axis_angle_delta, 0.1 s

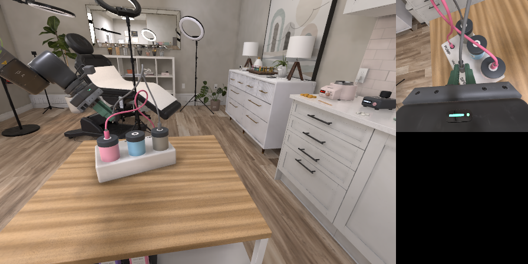R 728 72 997, 20 -63 -75, -98 -12 -16, 13. Base. Camera 115 -272 1215, 92 4 -40, 5 -100 3

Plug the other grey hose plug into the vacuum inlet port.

position: 2.5 -2.8 -3.6; rotation: -0.73 0.38 -0.57 8.8; gripper: 0.0
base: 0.0 0.0 0.0
